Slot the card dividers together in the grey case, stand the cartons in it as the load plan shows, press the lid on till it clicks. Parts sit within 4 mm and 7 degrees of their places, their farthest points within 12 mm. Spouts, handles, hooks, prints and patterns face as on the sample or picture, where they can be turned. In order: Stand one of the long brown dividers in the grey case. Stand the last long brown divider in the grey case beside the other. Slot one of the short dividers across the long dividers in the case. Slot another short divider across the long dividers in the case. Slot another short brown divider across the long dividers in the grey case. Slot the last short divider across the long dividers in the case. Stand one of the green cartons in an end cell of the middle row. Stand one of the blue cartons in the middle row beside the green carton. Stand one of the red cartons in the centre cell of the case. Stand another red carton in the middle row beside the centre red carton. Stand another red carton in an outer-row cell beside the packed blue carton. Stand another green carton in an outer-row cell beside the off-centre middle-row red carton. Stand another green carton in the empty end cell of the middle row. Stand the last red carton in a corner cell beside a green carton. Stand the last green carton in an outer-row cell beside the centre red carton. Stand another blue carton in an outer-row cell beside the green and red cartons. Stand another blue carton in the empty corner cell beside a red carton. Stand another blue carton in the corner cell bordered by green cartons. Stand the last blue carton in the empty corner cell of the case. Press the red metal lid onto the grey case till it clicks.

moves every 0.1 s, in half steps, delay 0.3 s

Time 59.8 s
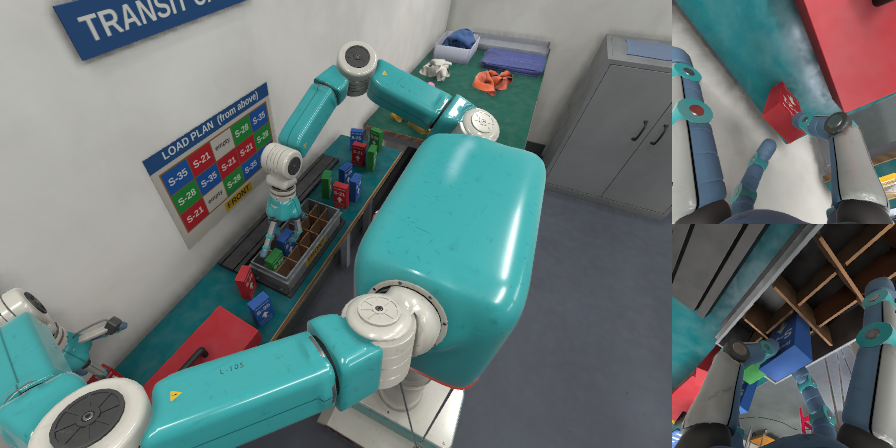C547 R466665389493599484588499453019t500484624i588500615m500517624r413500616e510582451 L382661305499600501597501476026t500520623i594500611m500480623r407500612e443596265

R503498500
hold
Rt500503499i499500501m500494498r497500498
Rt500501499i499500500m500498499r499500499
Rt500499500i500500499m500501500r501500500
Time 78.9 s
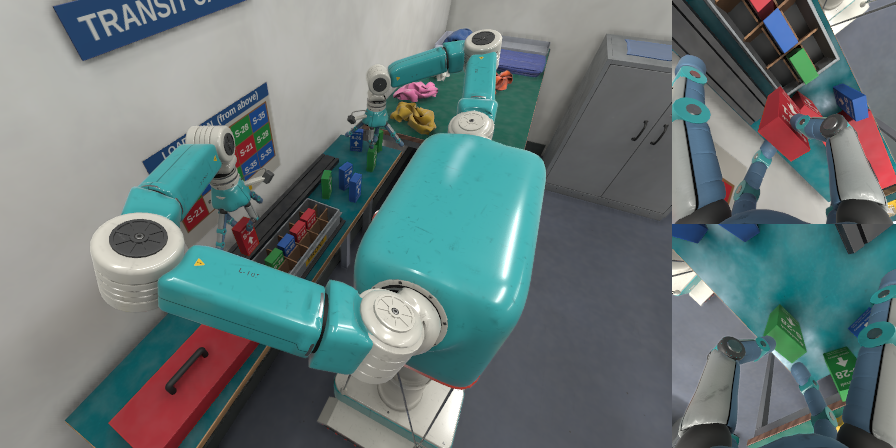C547 R530661495501600500534500594026t500480624i595500610m500519623r404500609e599588492 L447640385505600497594494466019t500517623i586500616m500484624r410500614e441581315

L517546517
L505540506
L502522501
hold
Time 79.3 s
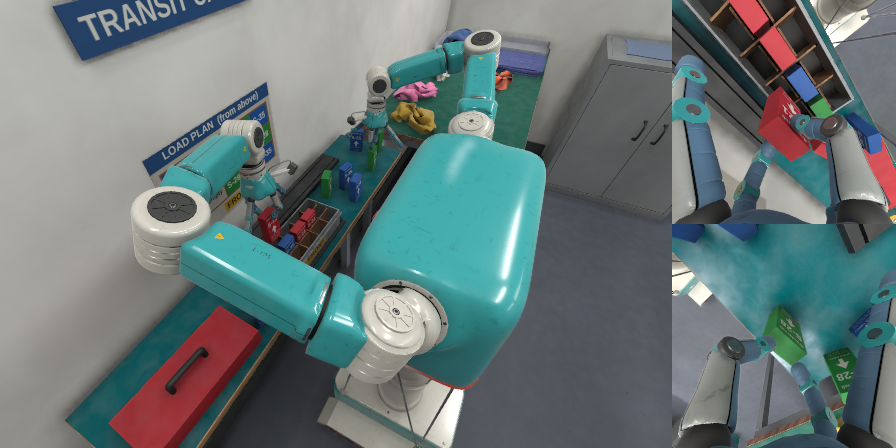C547 R530661495501600500533500594026t500480624i595500610m500519623r404500609e599588492 L456647395507600497593492465019t500517623i586500616m500484624r410500614e443585325

hold
hold
hold
L500496497
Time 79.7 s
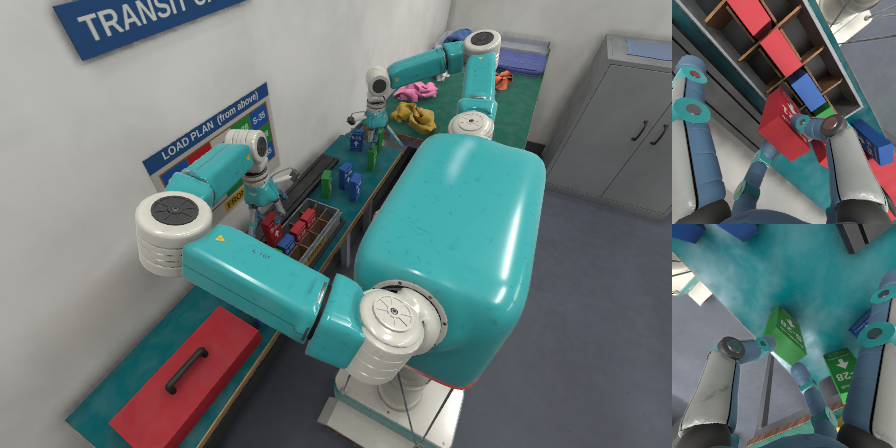C547 R530661495501600500533500594026t500480624i595500610m500519623r404500609e599588492 L456651395507600497593493465019t500517623i586500616m500484624r410500614e443587326

hold
hold
hold
Rt500492499m500508500 L501512498501502498500
Rt500485499m500515500 L501530498500506497500
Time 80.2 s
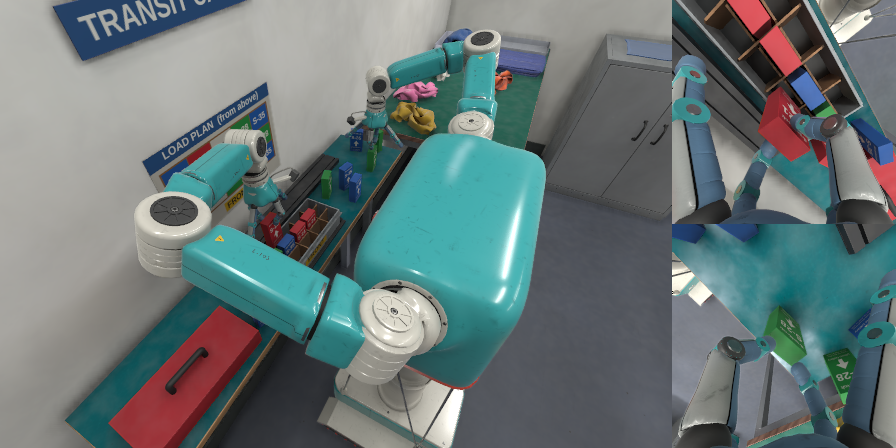C547 R530661495501600500533500594026t500480624i595500610m500519623r404500609e599588492 L455650395507600497593493465019t500517623i586500616m500484624r410500614e443587325

R501496498 L501548498
L500558500
R503500500 L501552498
R503506500502498501500 L501538498
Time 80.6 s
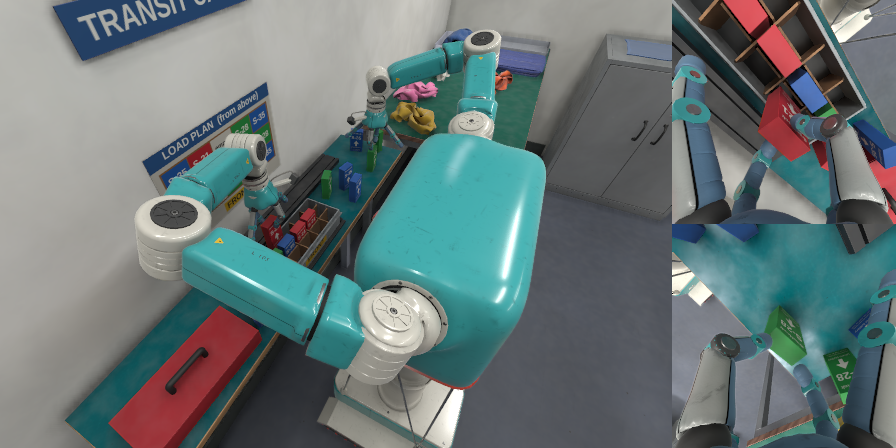C547 R530661495501600500533500594045t500470623i595500610m500528623r404500609e599588492 L455655395508600496592491463019t500517623i586500616m500484624r410500614e442591326

R503516500 L503518500
R500522500
R500524500
R501520498 L500498500
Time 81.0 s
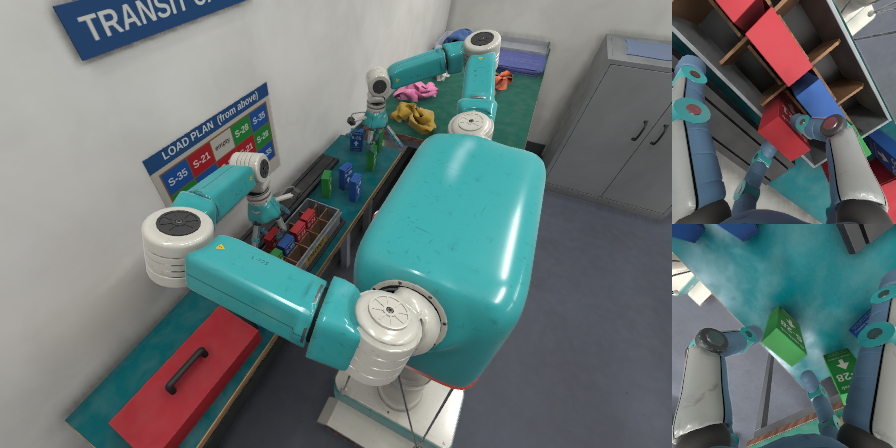C547 R530662495500600501533499595055t500465623i595500610m500534623r404500609e599588492 L455666395508600496592491463019t500517623i586500616m500484624r410500614e441596327

R501510498
hold
hold
hold
